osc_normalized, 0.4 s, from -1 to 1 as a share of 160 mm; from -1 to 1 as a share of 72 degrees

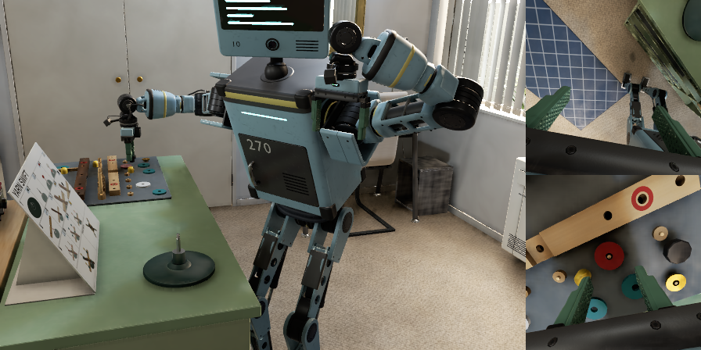R 115 -704 62, 0 -1 -100, -71 -70 0, 57. L 320 351 368, 0 -1 -100, 0 -100 1, 110. Base. Camera 1346 941 643, -75 -59 -31, -62 78 1

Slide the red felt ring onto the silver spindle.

[0.057, -0.047, -0.099, 0.000, 0.000, 0.000, -0.04, 0.000, 0.000, 0.000, 0.000, 0.000, 0.000, -1.00, 0.000, 0.000, 0.000]
